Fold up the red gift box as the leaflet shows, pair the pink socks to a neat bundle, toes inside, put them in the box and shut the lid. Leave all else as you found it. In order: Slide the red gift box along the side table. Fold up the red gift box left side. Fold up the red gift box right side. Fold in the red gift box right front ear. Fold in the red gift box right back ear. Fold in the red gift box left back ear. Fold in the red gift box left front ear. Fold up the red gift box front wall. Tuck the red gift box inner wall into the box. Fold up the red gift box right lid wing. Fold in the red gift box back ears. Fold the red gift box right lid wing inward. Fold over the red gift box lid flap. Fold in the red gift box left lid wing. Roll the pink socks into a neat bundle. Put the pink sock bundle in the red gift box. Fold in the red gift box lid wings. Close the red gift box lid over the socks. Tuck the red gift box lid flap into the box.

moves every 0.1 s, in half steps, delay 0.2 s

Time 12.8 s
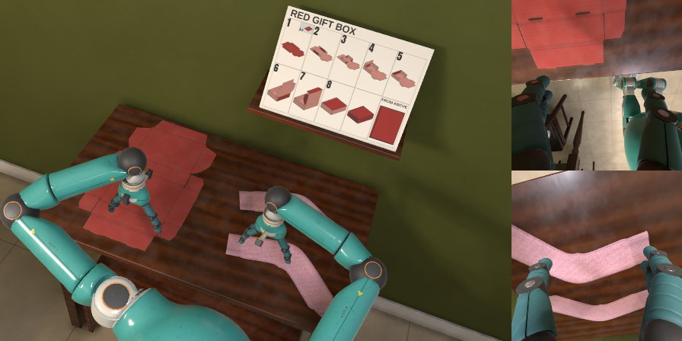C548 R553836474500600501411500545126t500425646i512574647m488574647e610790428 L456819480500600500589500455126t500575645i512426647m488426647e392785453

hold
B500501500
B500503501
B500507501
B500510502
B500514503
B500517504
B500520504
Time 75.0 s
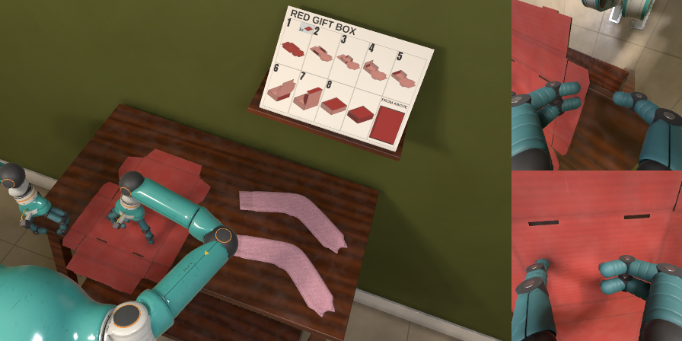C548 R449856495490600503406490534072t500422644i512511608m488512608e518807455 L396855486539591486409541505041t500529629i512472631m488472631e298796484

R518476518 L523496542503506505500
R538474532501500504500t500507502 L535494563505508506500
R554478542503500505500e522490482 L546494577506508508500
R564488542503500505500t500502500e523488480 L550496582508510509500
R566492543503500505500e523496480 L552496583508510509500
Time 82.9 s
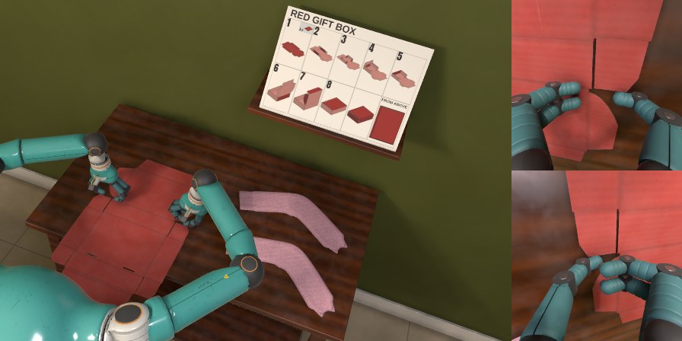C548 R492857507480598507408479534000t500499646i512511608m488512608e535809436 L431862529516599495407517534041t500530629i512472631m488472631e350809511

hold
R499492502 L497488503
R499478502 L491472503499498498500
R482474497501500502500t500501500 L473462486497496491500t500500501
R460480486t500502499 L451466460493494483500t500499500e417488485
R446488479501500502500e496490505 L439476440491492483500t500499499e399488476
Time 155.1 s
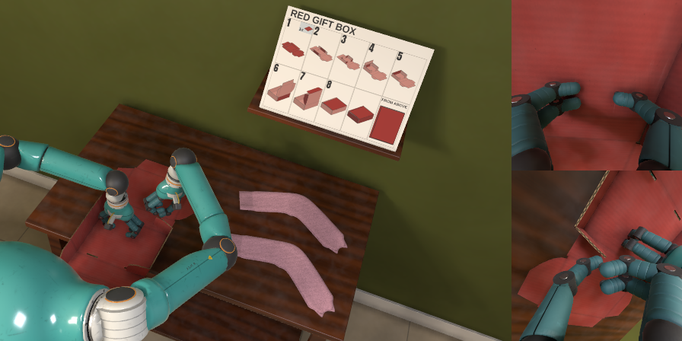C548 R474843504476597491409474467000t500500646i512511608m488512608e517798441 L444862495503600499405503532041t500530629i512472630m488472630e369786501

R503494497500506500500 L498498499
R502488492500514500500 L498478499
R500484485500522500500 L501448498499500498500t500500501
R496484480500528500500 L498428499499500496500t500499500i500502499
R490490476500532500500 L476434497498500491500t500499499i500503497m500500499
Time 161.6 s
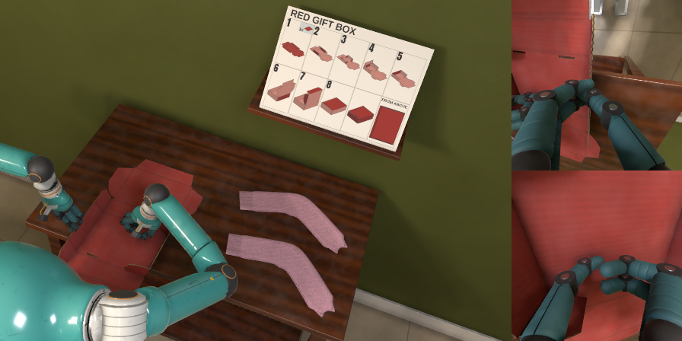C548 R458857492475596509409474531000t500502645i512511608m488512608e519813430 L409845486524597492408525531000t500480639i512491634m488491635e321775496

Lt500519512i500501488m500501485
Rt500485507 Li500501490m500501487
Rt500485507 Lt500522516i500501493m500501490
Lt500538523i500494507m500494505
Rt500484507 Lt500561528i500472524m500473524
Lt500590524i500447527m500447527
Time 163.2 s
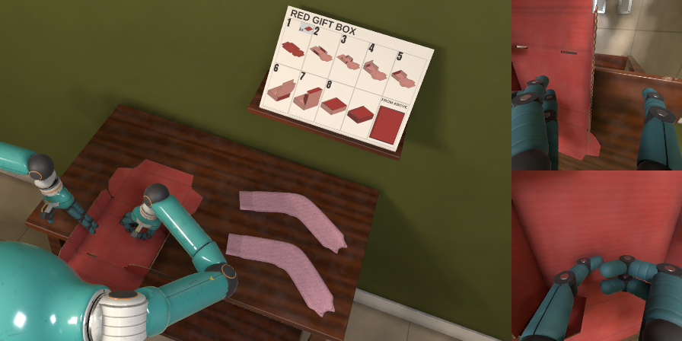C548 R457857492475596509409474531000t500501645i512511608m488512608e519813430 L410844489527596492409528529126t500576645i512425647m488429650e320775496

R502514499 L540494575494488477500t500499500i500501500m500496497
L543496573494488477500m500496497
L545500572497488476500m500496496
L545502572497486476500m500495496e517522505
L548504571499484477500
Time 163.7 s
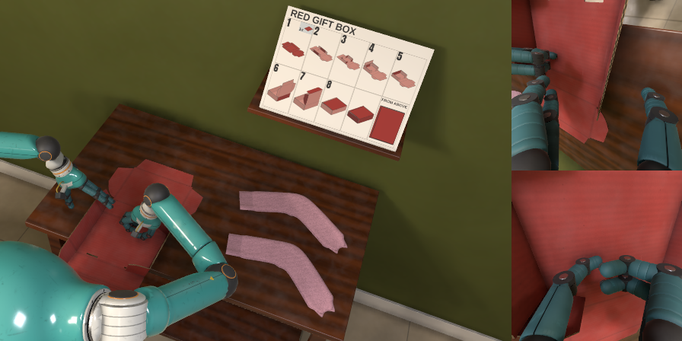C548 R457857492475596509409473531000t500499646i512511608m488512608e519813430 L421843507546588490414547517126t500575645i512426647m488431650e321779496

Rt500486506 L545504564500486479500
L536506546498488485500
L526504533499492489500
Rt500487505 L514502517500496494500
hold
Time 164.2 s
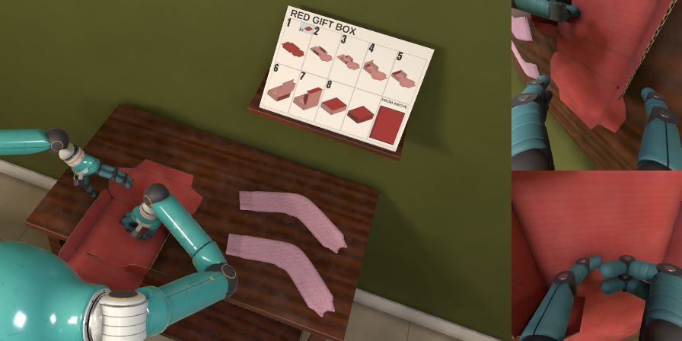C548 R457857492475596509409473531000t500499646i512511608m488512608e519813430 L433843523562578495422562506126t500575645i512426647m488426647e327786498

hold
hold
R502514499 L512500495
R502516499t500488505 L525498493
L531496495500496500500
L527494500500490500500
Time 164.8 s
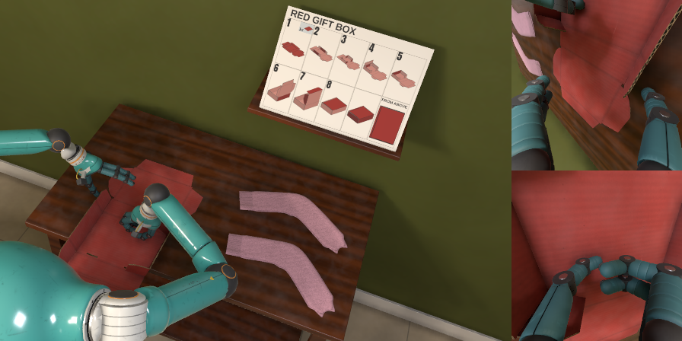C548 R457857492475596509409473531000t500499645i512511608m488512608e519813430 L436843524564577496423564505126t500575645i512426647m488426646e330788498

L523494499500488500500
Rt500488506 L524494497500486500500e515486507
L523494494500486500500
L521494492500488500500
L517496491500488500500t500499501
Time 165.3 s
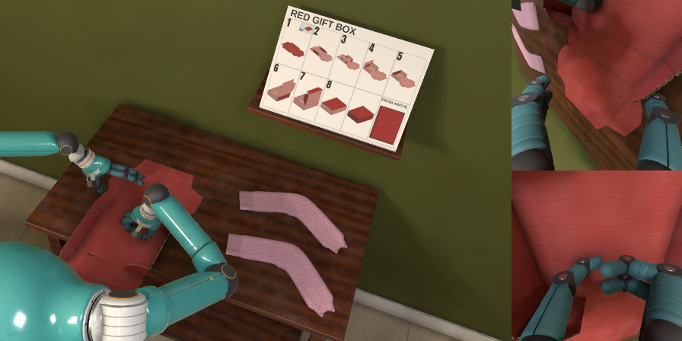C548 R457857492475596509409473531000t500500645i512511608m488512608e519813430 L442841523563577502423563498126t500576645i512426647m488426646e334785500

L514496488500488500500
L510496486500488500500
Rt500489506 L508496486500488500500
L505494485500486500500
L501494484500486500500
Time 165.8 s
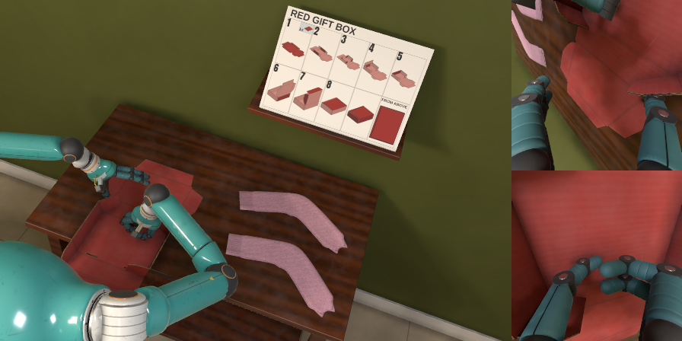C548 R457857492475596509409473531000t500500645i512511608m488512608e519813430 L446840520563577509423563490126t500575646i512426647m488426646e336785500

Rt500488506 L496494484500486500500
L492496485500488500500
L488496486500488500500
L485498487500488500500
L485500489500490500500
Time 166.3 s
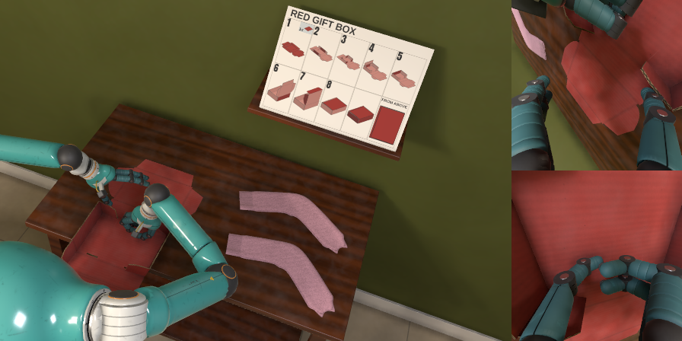C548 R457857492475596509409473531000t500501645i512511608m488512608e519813430 L446838516562577516425564482126t500574646i512426647m488426646e335785500

L486500492498490499500e488494498
L485500493498490499500t500502499
L485502495500492500500
L489502497500494500500
L492502498t500502499
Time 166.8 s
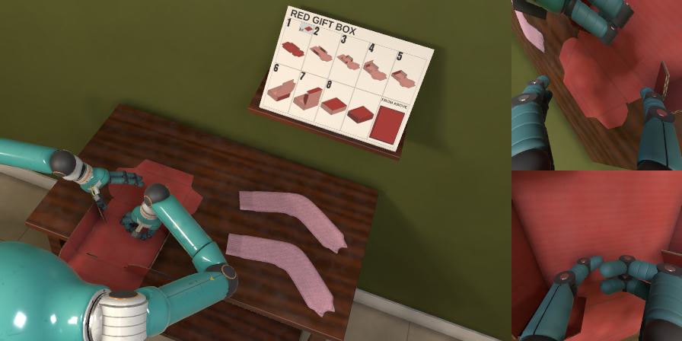C548 R457857492475596509409473531000t500501645i512511608m488512608e519814430 L442837513560577522427564475126t500574646i512426647m488426646e331784500

R501514498
hold
Rt500487505 Lt500501499
hold
hold
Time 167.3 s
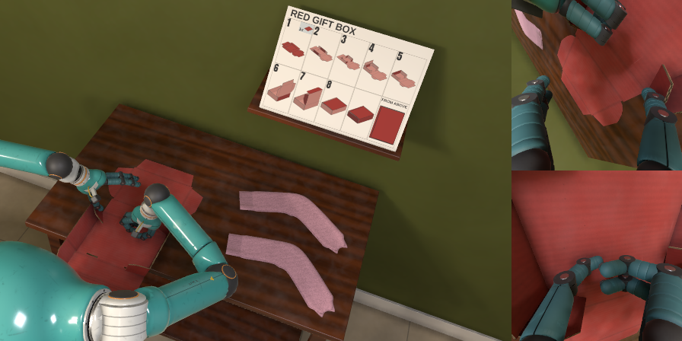C548 R457857492475596509409473531000t500501645i512511608m488512608e519814430 L440838512560577523428564473126t500575645i512426647m488426646e330784499

hold
hold
R502514499t500488505
hold
hold
Rt500489506
R502514499 Lt500501500
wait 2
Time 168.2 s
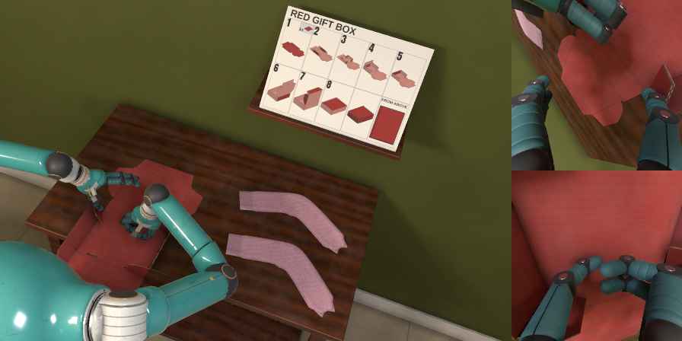C548 R457857492475596509409473531000t500500645i512511608m488512608e519814430 L440838512560577523428564473126t500575645i512426647m488426646e330784499

hold
Lt500500501
Rt500488506
Lt500499500
hold
hold
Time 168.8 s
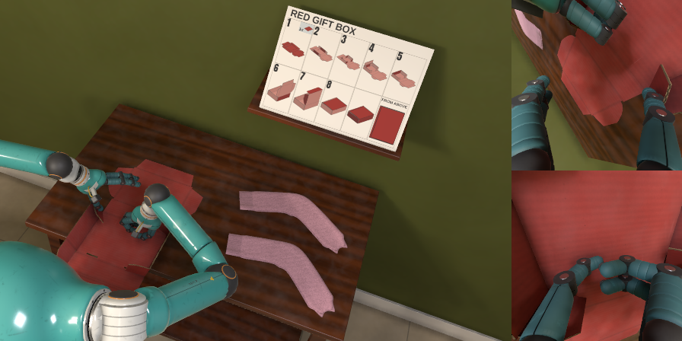C548 R457857492475596509409473531000t500501645i512511608m488512608e519814430 L440838512560577523428564473126t500576646i512426647m488426646e330784499

hold
Rt500487506
hold
Lt500501499
L501502502
L513502512t500502499
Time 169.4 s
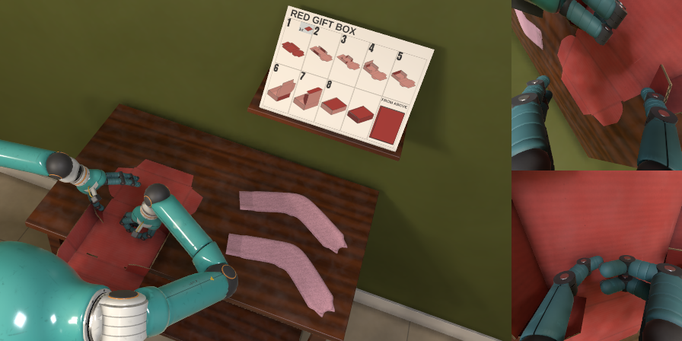C548 R457857492475596509409473531000t500501645i512511608m488512608e519814430 L440838512560577523428564473126t500574646i512426647m488426646e330784499

L525502520
L529500521499512502500
L525500522499522502500t500501500
L516496522500528500500t500500501
L511488520498528499500t500499501
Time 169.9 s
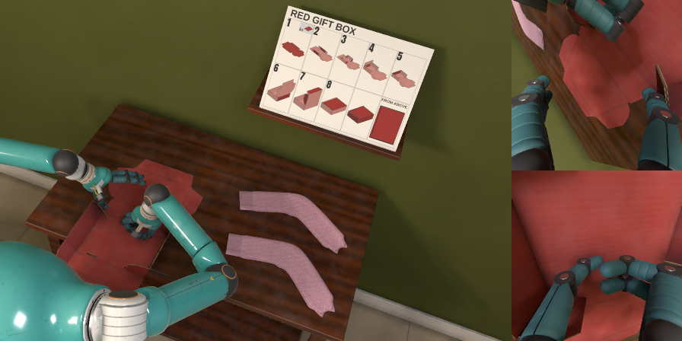C548 R457857492475596509409473531000t500501645i512511608m488512608e519814430 L445838516560577520426563477126t500576645i512426647m488426646e335784500

L504466514498528499500
L495450503500528500500
Rt500486505 L462464487500528500500
L431484471500528500500
L419496457498530499500
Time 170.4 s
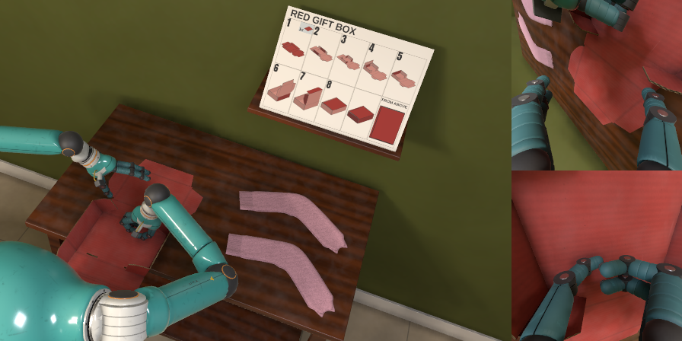C548 R457857492475596509409473531000t500501645i512511608m488512608e519814430 L446831518563577505423563494126t500575646i512426647m488426646e335780501

Rt500487506 L424500446498530501500e431488473
L439504433498528501500e443488474
L452508423499524502500e453492475
Rt500488506 L458514418500522500500e459498475
L460520417498520499500e461498476
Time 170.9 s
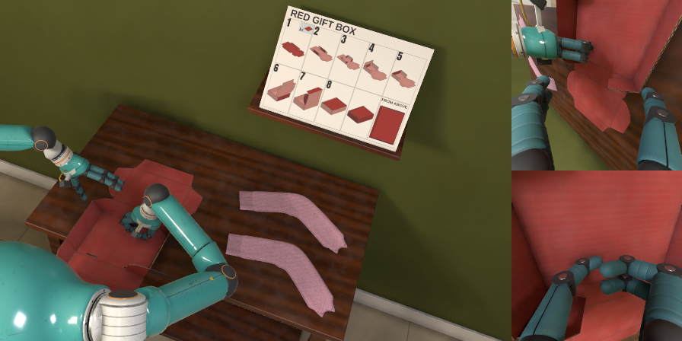C548 R457857492475596509409473531000t500500645i512511608m488512608e519814430 L427829506563577489424564514126t500575646i512426647m488426646e318777495

R502516499 L462526418498518501500e467500479
L466526419498518501500e472502481
Rt500488506 L470530418498518501500e477506485
L477534418500518500500e485508489
L489542417500518500500
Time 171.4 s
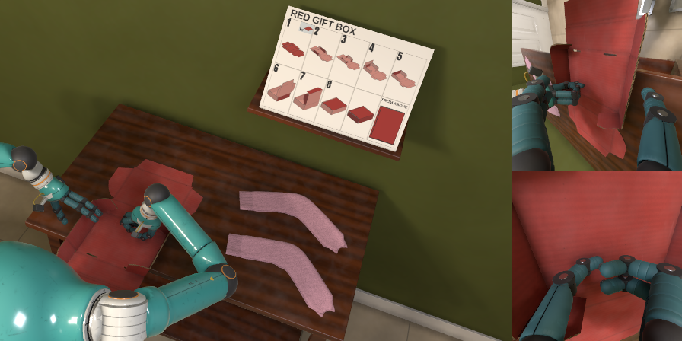C548 R457857492475596509409473531000t500500645i512511608m488512608e519813430 L415834481559577476428564529126t500575646i512426647m488426646e306776488

L500542425500516500500
L504528453
L501510484
R501514498
hold
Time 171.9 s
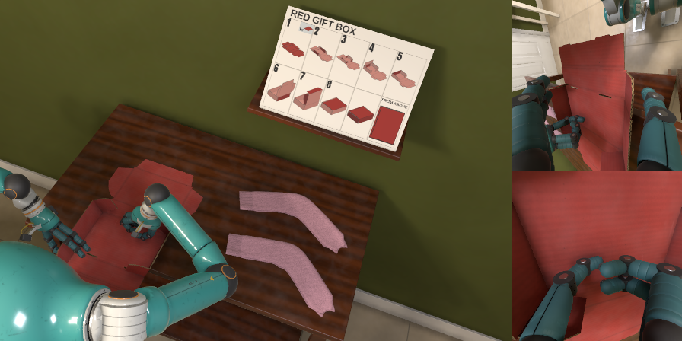C548 R457857492475596509409473531000t500501645i512511608m488512608e519814430 L413843463556577470433564537126t500575646i512426647m488426646e307781488

L504500501
L516498496
L527498494
L530494490500504500500
L526492489500506500500
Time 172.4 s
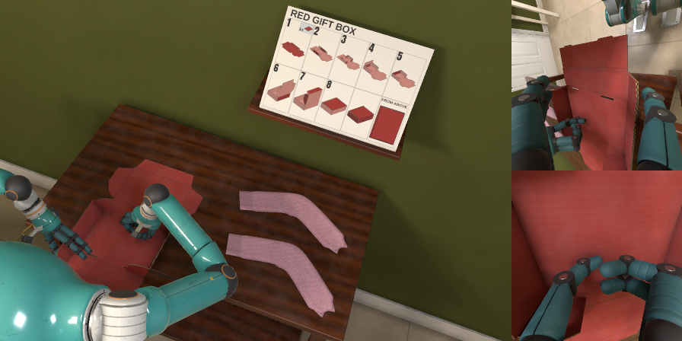C548 R457857492475596509409473531000t500500645i512511608m488512608e519813430 L416843462556577470432564537126t500575646i512426647m488426646e310783490

L524494490500508500500
L523494492498508499500
L522494496498508499500
L523494499500508500500
L525494501500508500500t500498500
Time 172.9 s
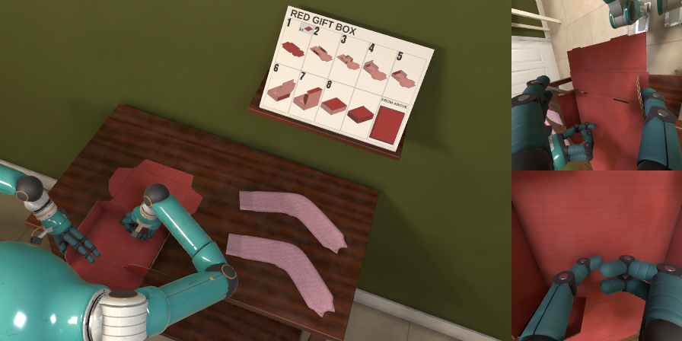C548 R457857492475596509409473531000t500500645i512511608m488512608e519813430 L421841459554577466435564541126t500576645i512426647m488426646e316785493

L522494504500508500500
Rt500488506 L519496508500508500500
L517494512500508500500t500498501
L516496515500506500500t500498501
L512496516500506500500t500498501
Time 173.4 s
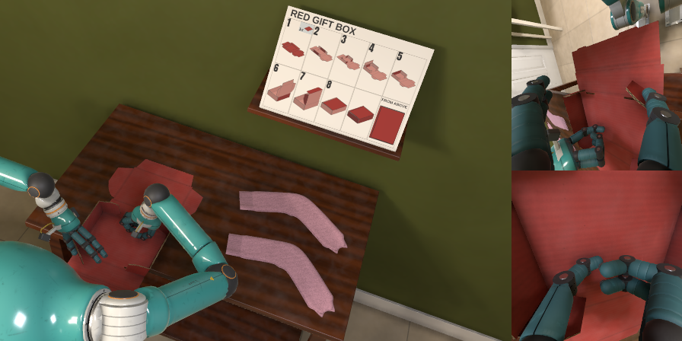C548 R457857492475596509409473531000t500500645i512511608m488512608e519813430 L427840460551577462438564545126t500576645i512426647m488426646e323786496

L509494519500508500500t500498501
L506494523500510500500
L502496521500508500500
L500496521501508498500t500501500
L496498522502506501500
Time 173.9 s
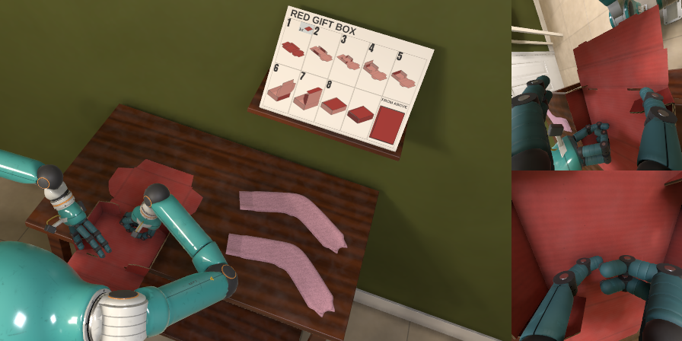C548 R457857492475596509409473531000t500501645i512511608m488512608e519813430 L429838464548577458441564549126t500573646i512426647m488426646e326786497

L494500519500506500500t500502499
L495500517500506500500t500502499
L494502513t500502499
L497500510500502500500t500502499e498492499
L498500508500502500500t500502499
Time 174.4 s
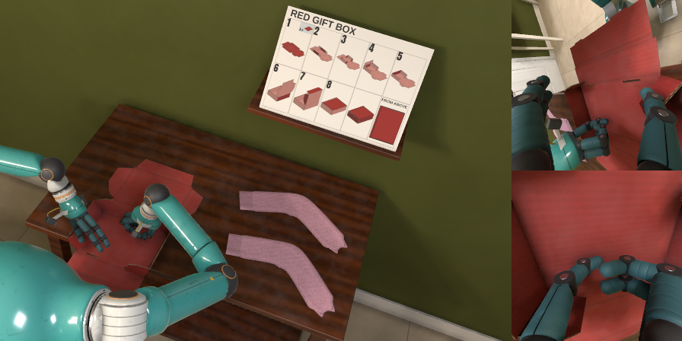C548 R457857492475596509409473531000t500501645i512511608m488512608e519813430 L428838469546577456444564553126t500574646i512426647m488426646e326786497

L498500506t500502499
hold
L499502502
hold
Lt500501500
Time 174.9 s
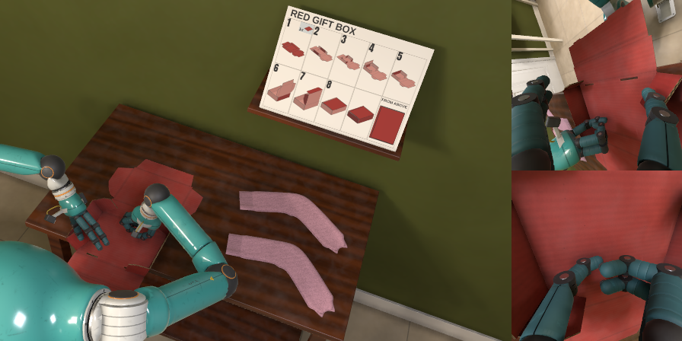C548 R457857492475596509409473531000t500501645i512511608m488512608e519813430 L427837470546577456444564553126t500575645i512426647m488426646e325785497

hold
hold
hold
hold
hold
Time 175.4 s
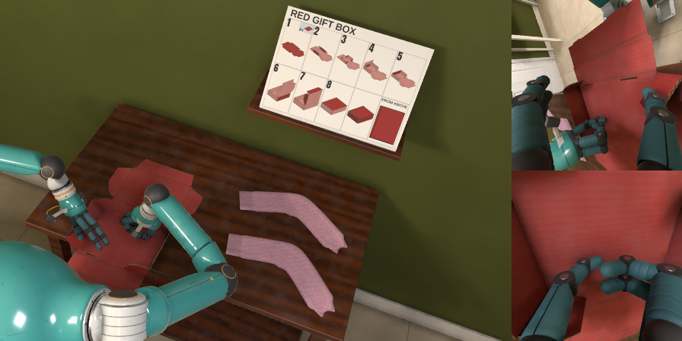C548 R457857492475596509409473531000t500500645i512511608m488512608e519813430 L427838470546577456444564553126t500576645i512426647m488426646e325785497

hold
hold
Lt500499500
hold
hold
hold
Lt500501500
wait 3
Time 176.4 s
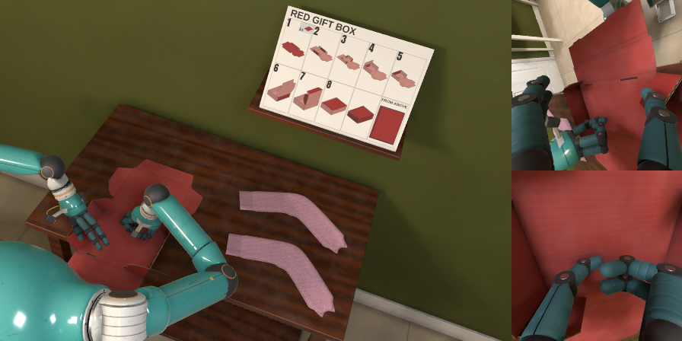C548 R457857492475596509409473531000t500501645i512511608m488512608e519813430 L427838470546577456444564553126t500575646i512426647m488426646e325785497

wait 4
Rt500487505
hold
Lt500500499
Rt500488505
hold
hold
Lt500502500
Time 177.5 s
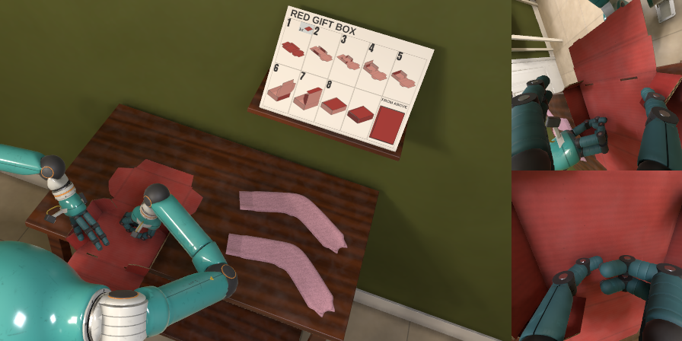C548 R457857492475596509409473531000t500500645i512511608m488512608e519813430 L427838470546577456444564553126t500574645i512426647m488426646e325785497

L501500498
R502514499496500499500 L506500487
R502514499494500500500 L509502476
R502514501491500502500 L507502469500494500500
R502514501489502503500t500489506 L504500468500486500500
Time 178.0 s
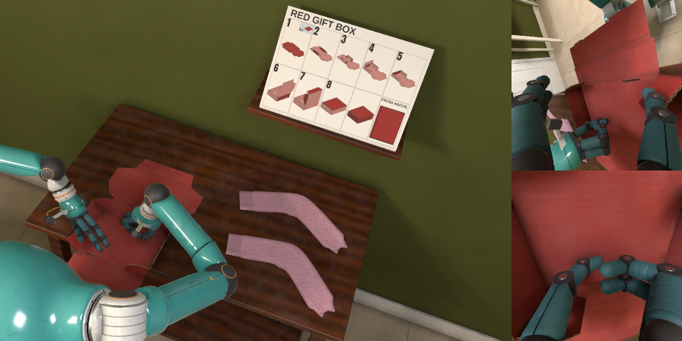C548 R457858492475596508409473531000t500500645i512511608m488512608e519813430 L428837468546577456444564553126t500576645i512426647m488426646e326785497

R502514501489502503500 L497496474500482500500t500499500
R502514501489500503500 L489492480501482498500
R502514501487500500500t500488506 L470496482494480492500
R500514500487500500500 L452504487488480484500
R500514500489500503500t500487506 L444508498487480479500
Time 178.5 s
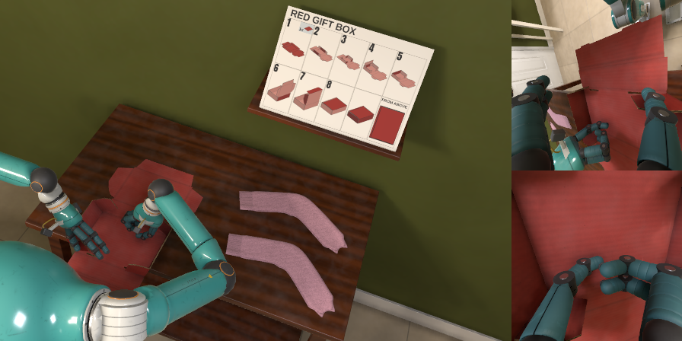C548 R458857493471596500410473533000t500501645i512511608m488512608e517813432 L427836460552576462438564545126t500575645i512426647m488426646e324784497

R500516500489500503500 L448508505488480478500
R500516500487500502500 L451510510489482476500
R500516500487500502500t500487506 L452510515489484476500
R500516500489500503500 L455512518490484476500
R500516500489500501500 L459514517491482474500
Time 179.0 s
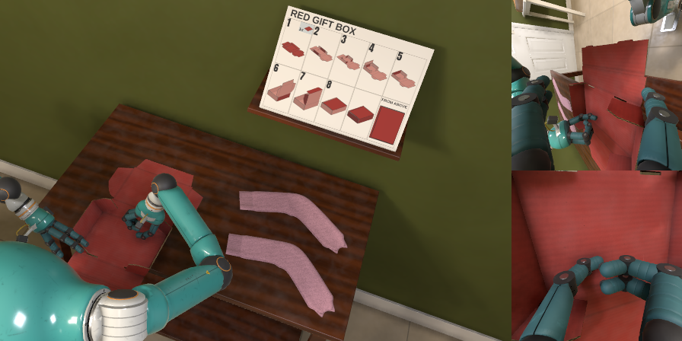C548 R458857493469595491410474536000t500501645i512511608m488512608e515812435 L414838461573560466446580526126t500575645i512426647m488426646e300783482

R500516500489500501500 L472516510491484474500
R500516500487500502500 L482520505491484474500
R500518500487500502500t500486506 L491528502492484472500
R501518498489502501500 L495538503494484471500
R501518498491502502500 L498546501494486471500
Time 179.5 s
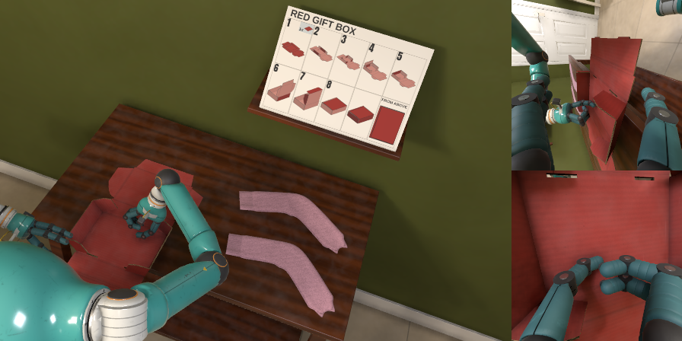C548 R458857493466592482411474538000t500501645i512511608m488512608e512811438 L406842465589538475463592510126t500575645i512426647m488426646e287788467

R501518498494500500500 L499548502495486474500e501612408
L500532500496490484500e503574434
R501516498496500499500 L500514500
hold
hold
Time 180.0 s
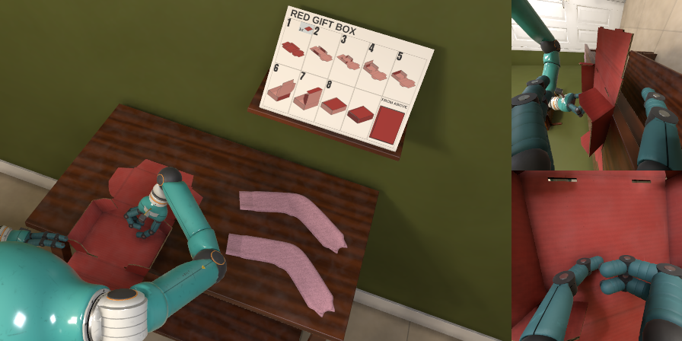C548 R458857494464591478412475539000t500501644i512511608m488512608e511811439 L405851466597518485482598503126t500575645i512426647m488426646e284813446

Rt500486507
R501520498
hold
R499522498t500485507
hold
R499522498
hold
hold
Rt500484507
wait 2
L498484506501504504500
L497464511502508509500e492466525
L496446526502512513500e496444547
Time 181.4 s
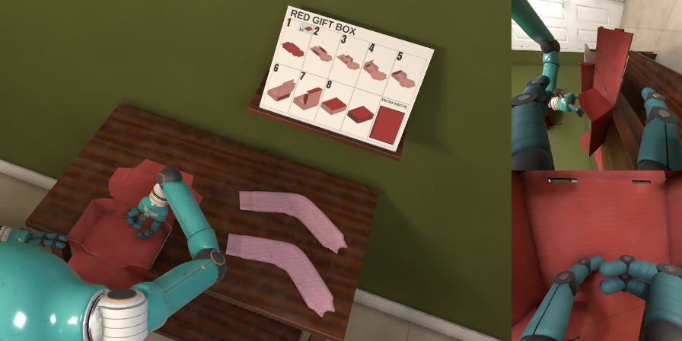C548 R458857494464591478412474540000t500501644i512511608m488512608e511811439 L405851466597519484482598503126t500575645i512426647m488426646e284811448

L500440540502514515500e504432564
Rt500483508 L510446557502510509500e515452561
L518462566501504502500
L518478558
L518490545500500500500
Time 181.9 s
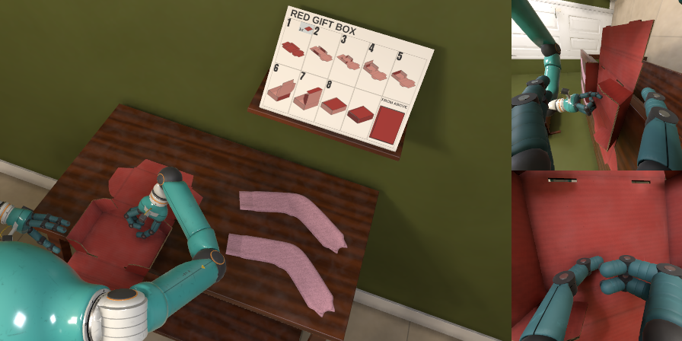C548 R458857494464591478412474540000t500501644i512511608m488512608e511811439 L405838473593528476473596507126t500575645i512426647m488426646e285800459

L519496527
L524498511
L524498503
L521498498
L520498496
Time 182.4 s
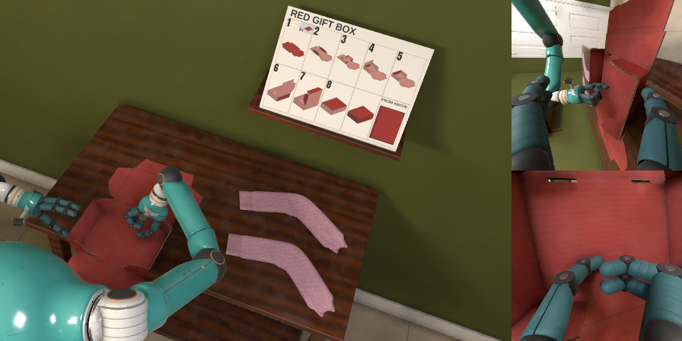C548 R458857494464591478412474540000t500501644i512511608m488512608e511811439 L411835483593528475473596507126t500575645i512426647m488426646e290802466

Rt500483508 L520498496
L516500496
L511500497
Rt500482508 L509502498
hold
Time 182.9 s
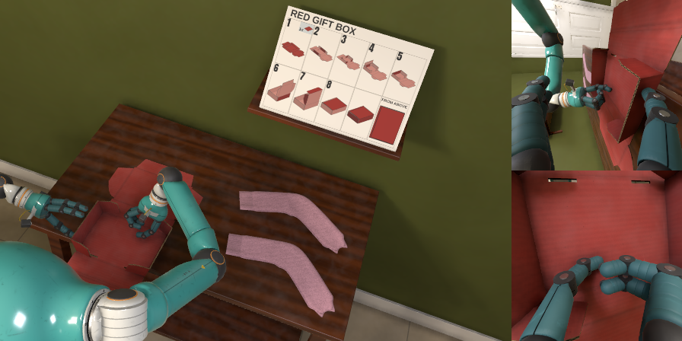C548 R458857494464591478412474540000t500501645i512511608m488512608e511811439 L416834481593529475472596508126t500575645i512426647m488426646e293803469

Lt500499501
hold
hold
hold
hold
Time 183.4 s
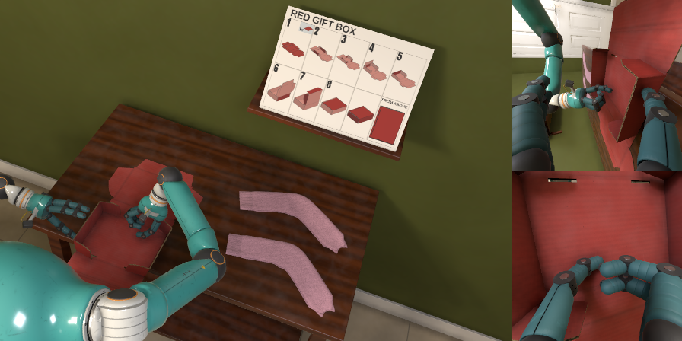C548 R458857494464591478412474540000t500501645i512511608m488512608e511811439 L417834481593529475472596508126t500575646i512426647m488426646e294803469

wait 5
Rt500482507
Lt500500499
hold
hold
hold
hold
Lt500499501
hold
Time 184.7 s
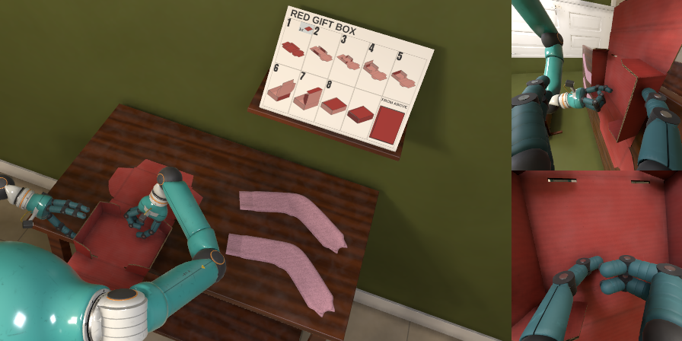C548 R458857494464591478412474540000t500501644i512511608m488512608e511811439 L417834481593528475473596508126t500575645i512426647m488426646e294803469

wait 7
Rt500483508
hold
hold
Lt500499501
hold
hold
hold
Lt500499500
hold
hold
L497502503
L493502502
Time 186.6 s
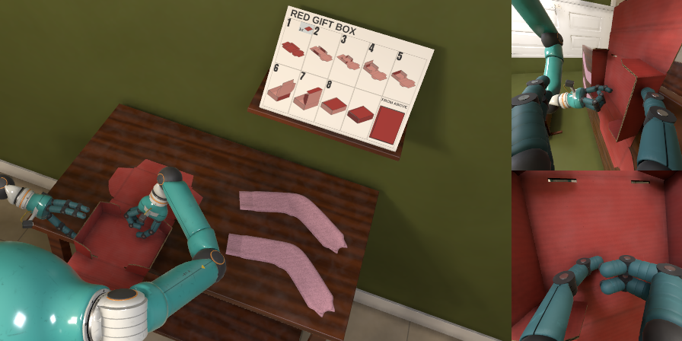C548 R458857494464591478412474540000t500501645i512511608m488512608e511811439 L417834481593529475472596508126t500575646i512426647m488426646e294803469

L488502505e493492496
Rt500482508 L486502506t500501500
L485502508
L485502508
L483500507
